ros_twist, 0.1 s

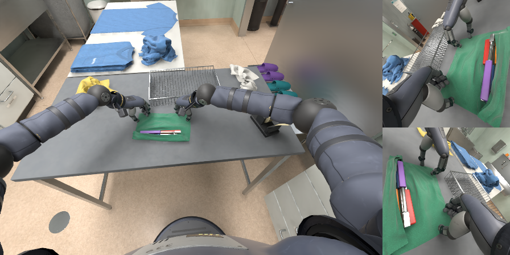R 604 -21 859, 1 1 -100, 76 65 2, 34, tips 15 23 124, 21 71 125, 4 71 126, -13 72 122, -28 73 109. L 620 172 859, 1 -1 -100, -64 76 -1, 34, tips 15 -22 124, 21 -72 125, 4 -71 125, -12 -72 122, -28 -74 110. Base. Head -6 54. Camera 123 -7 1437, 58 -6 -81, -10 -99 0

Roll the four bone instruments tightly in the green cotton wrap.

right_twist: {linear: {x: -0.007, y: 0.000, z: -0.004}, angular: {x: 0.00, y: 0.00, z: 0.00}}
right_gripper: {position: 0.034}
right_thumb: {thumb_x: 0.000, thumb_y: 0.000, thumb_z: 0.000}
right_index: {index_x: 0.000, index_y: 0.000, index_z: 0.000}
right_middle: {middle_x: 0.000, middle_y: 0.000, middle_z: 0.000}
right_ring: {ring_x: 0.000, ring_y: 0.000, ring_z: 0.000}
right_little: {little_x: 0.000, little_y: 0.000, little_z: 0.000}
left_twist: {linear: {x: -0.005, y: 0.002, z: -0.006}, angular: {x: 0.00, y: 0.00, z: 0.00}}
left_gripper: {position: 0.034}
left_thumb: {thumb_x: 0.000, thumb_y: 0.000, thumb_z: 0.000}
left_index: {index_x: 0.000, index_y: 0.000, index_z: 0.000}
left_middle: {middle_x: 0.000, middle_y: 0.000, middle_z: 0.000}
left_ring: {ring_x: 0.000, ring_y: 0.000, ring_z: 0.000}
left_little: {little_x: 0.000, little_y: 0.000, little_z: 0.000}
cmd_vel: {linear: {x: 0.000, y: 0.000}, angular: {z: 0.00}}
head: {pan: 0.00, tilt: 0.00}
